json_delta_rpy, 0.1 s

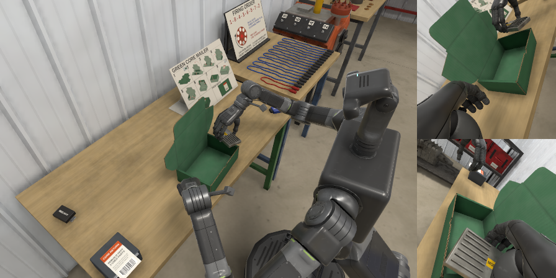R 502 -104 934, 4 16 -99, 38 91 16, 64, tips 15 7 124, 21 86 125, 4 86 125, -12 86 122, -27 82 110. L 439 250 953, 6 -6 -100, -71 70 -8, 62, tips 15 -8 124, 21 -85 125, 4 -85 125, -12 -86 122, -27 -88 109. Base. Camera 117 689 1796, 37 -60 -71, -86 -52 0

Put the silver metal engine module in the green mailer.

{"right": {"position": {"x": 5.5, "y": 20.0, "z": -3.5}, "rotation": {"roll": 0.3, "pitch": -0.6, "yaw": 6.0}, "grip": 0.51}, "left": {"grip": 0.65}}
